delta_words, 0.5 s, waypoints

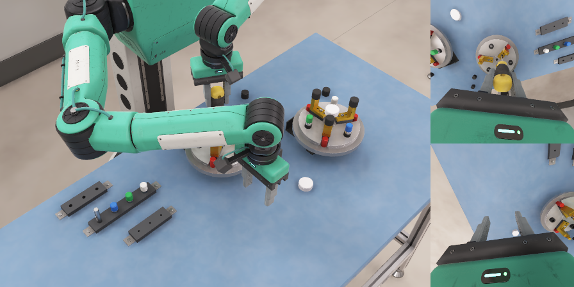R 88 893 660, 0 100 0, -66 0 75, 56. L 0 849 895, 1 100 1, -98 1 -21, 32. Base. Camera 1116, 0 75 66, 100 0 0

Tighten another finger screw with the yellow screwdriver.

R right 0 L left 2 down 5 cw 67 tipleft 1 close 32 B500500500
